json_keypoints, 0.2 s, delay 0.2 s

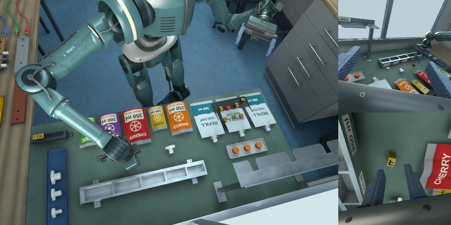R 383 -425 63, 6 21 -98, -98 21 -1, 32. L 389 138 342, 42 -90 -7, -90 -43 2, 110. Base. Camera 572 -488 879, -28 33 -90, 65 76 8
{"right": {"points": [376.0, -449.4, 180.3, 408.0, -430.2, 63.4, 357.3, -419.3, 62.8]}, "left": {"points": [338.0, 246.1, 349.9, 330.2, 110.0, 342.8, 447.7, 165.5, 340.2]}, "base": [0.0, 0.0, 0.000]}

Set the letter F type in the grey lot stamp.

{"right": {"points": [378.6, -421.5, 183.1, 405.8, -419.3, 63.5, 354.0, -420.6, 62.9]}, "left": {"points": [338.1, 246.3, 349.9, 330.3, 110.2, 342.8, 447.8, 165.7, 340.2]}, "base": [0.0, 0.1, 0.000]}
